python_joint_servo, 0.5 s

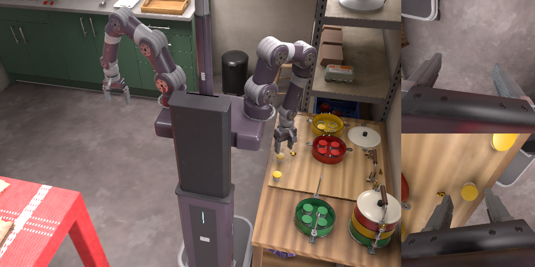R joints 45 16 84 96 3 -15 -86, 171 -301 107, -1 -1 -100, -63 78 0, 60. L joints 72 25 28 103 0 25 -72, 173 528 266, 0 0 -100, 0 100 0, 94. Torso joints 885. Base. Camera -1183 -337 1396, 71 23 -67, 27 -96 -5
right.servo_j([0.777, 0.272, 1.462, 1.671, 0.045, -0.265, -1.504])
right.gripper.move(0.060)
left.servo_j([1.250, 0.429, 0.488, 1.794, -0.002, 0.430, -1.249])
left.gripper.move(0.094)
torso.move(0.885)
base.move(0.000, 0.000, 0.000)

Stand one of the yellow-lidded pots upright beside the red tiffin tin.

right.servo_j([0.671, 0.382, 1.481, 1.570, 0.007, -0.300, -1.394])
left.servo_j([1.250, 0.427, 0.485, 1.794, -0.001, 0.436, -1.249])
torso.move(0.883)
